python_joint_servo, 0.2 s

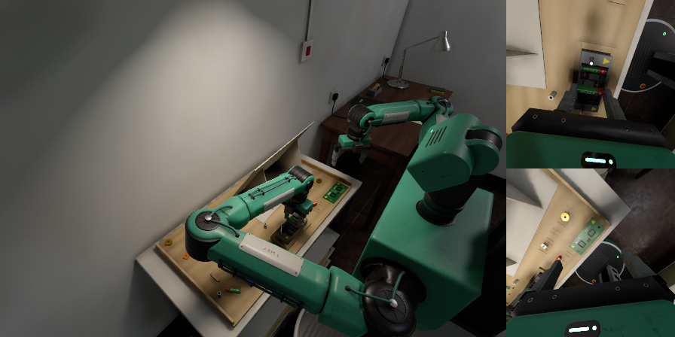R joints 125 79 -107 139 -72 96 -76, 355 -330 196, 1 0 -100, -69 -73 -1, 110. L joints 98 17 -99 119 93 -81 7, 412 -16 86, 1 1 -100, -100 6 -1, 48. Torso joints 525. Camera 137 567 882, 47 -59 -65, -79 -62 -1
right.servo_j([2.187, 1.375, -1.861, 2.428, -1.264, 1.682, -1.333])
right.gripper.move(0.110)
left.servo_j([1.707, 0.295, -1.727, 2.068, 1.621, -1.414, 0.129])
left.gripper.move(0.048)
torso.move(0.525)

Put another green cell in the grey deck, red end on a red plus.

left.servo_j([1.706, 0.299, -1.728, 2.069, 1.619, -1.413, 0.125])
left.gripper.move(0.043)
